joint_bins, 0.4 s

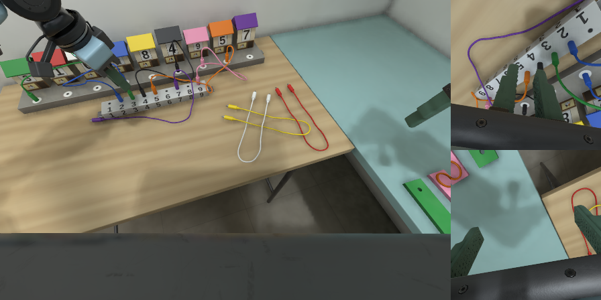R joints 115 78 -62 120 96 -104 38, 428 -391 185, 8 1 -100, -7 100 1, 110. L joints 133 50 -98 97 95 -75 8, 583 254 127, 17 -16 -97, 63 78 -1, 20. Torso joints 303. Base. Head 0 60. Camera 212 0 446, 50 0 -87, 0 -100 0

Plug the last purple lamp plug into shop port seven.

128 128 128 128 128 128 128 255 126 129 128 111 137 103 56 46 128 128 128 128 128 128
